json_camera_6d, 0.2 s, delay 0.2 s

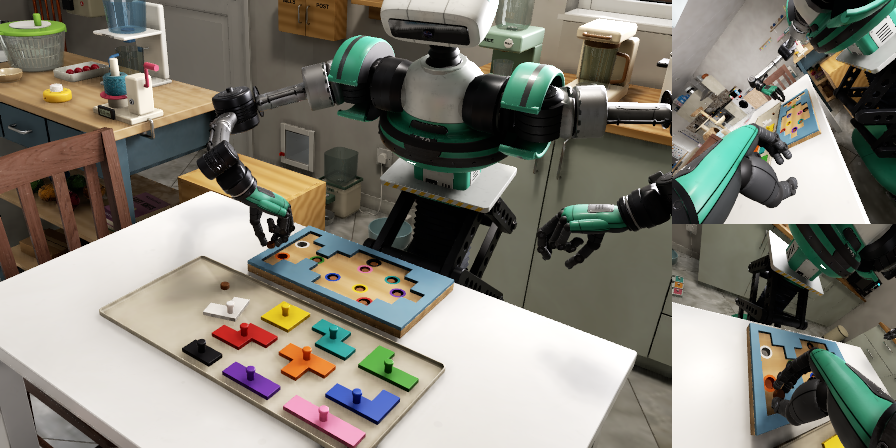R -137 32 1392, -3 89 45, 95 -12 29, 10, tips 15 32 125, 24 56 125, 7 59 126, -10 41 63, -22 39 57. L 396 57 1165, -29 80 53, 88 44 -18, 26, tips 15 -26 124, 23 -67 125, 6 -67 125, -10 -40 67, -21 -39 60. Base. Camera 737, 3 -89 -46
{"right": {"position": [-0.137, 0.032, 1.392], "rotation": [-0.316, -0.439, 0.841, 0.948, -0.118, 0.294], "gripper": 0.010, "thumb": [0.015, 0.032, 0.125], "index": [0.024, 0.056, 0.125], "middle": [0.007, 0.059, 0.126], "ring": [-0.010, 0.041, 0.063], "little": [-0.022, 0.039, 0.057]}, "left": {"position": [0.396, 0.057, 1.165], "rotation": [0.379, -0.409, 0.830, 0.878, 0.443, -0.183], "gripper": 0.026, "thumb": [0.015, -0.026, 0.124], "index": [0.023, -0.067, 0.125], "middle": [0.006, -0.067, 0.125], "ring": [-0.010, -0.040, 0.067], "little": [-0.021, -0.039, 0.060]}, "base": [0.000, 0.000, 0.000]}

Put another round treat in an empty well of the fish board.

{"right": {"position": [-0.113, 0.040, 1.416], "rotation": [-0.413, -0.426, 0.805, 0.910, -0.172, 0.376], "gripper": 0.000, "thumb": [0.016, 0.037, 0.124], "index": [0.024, 0.054, 0.125], "middle": [0.007, 0.057, 0.125], "ring": [-0.010, 0.041, 0.063], "little": [-0.021, 0.039, 0.057]}, "left": {"position": [0.396, 0.057, 1.166], "rotation": [0.379, -0.409, 0.830, 0.878, 0.443, -0.183], "gripper": 0.026, "thumb": [0.015, -0.026, 0.124], "index": [0.023, -0.067, 0.125], "middle": [0.006, -0.068, 0.125], "ring": [-0.010, -0.040, 0.067], "little": [-0.021, -0.039, 0.060]}, "base": [0.000, 0.000, 0.000]}
